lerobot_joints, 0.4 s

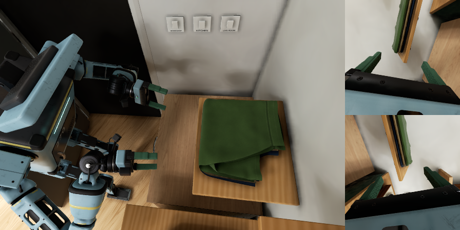R joints 79 38 -46 135 7 -83 -33, 563 -156 1110, 97 13 -18, 18 0 98, 110. L joints 74 26 -42 132 4 -84 -43, 563 105 1110, 96 -21 -18, -18 1 -98, 110. Torso joints 409. Base. Camera 727 -376 1817, -14 50 -86, 99 11 -10
{"right_j1.pos": 78.7, "right_j2.pos": 38.0, "right_j3.pos": -46.3, "right_j4.pos": 134.6, "right_j5.pos": 7.0, "right_j6.pos": -82.7, "right_j7.pos": -33.4, "right_grip.pos": 100, "left_j1.pos": 74.4, "left_j2.pos": 25.8, "left_j3.pos": -42.4, "left_j4.pos": 131.9, "left_j5.pos": 3.7, "left_j6.pos": -83.5, "left_j7.pos": -42.9, "left_grip.pos": 100, "t1.pos": 409.0, "forward.pos": 0.0, "left.pos": 0.0, "turn_left.pos": 0.0}

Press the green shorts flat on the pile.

{"right_j1.pos": 78.8, "right_j2.pos": 38.0, "right_j3.pos": -46.3, "right_j4.pos": 134.7, "right_j5.pos": 7.0, "right_j6.pos": -82.8, "right_j7.pos": -33.3, "right_grip.pos": 100, "left_j1.pos": 74.4, "left_j2.pos": 25.8, "left_j3.pos": -42.4, "left_j4.pos": 132.1, "left_j5.pos": 3.7, "left_j6.pos": -83.6, "left_j7.pos": -42.9, "left_grip.pos": 100, "t1.pos": 409.0, "forward.pos": -0.3, "left.pos": 0.0, "turn_left.pos": 0.0}
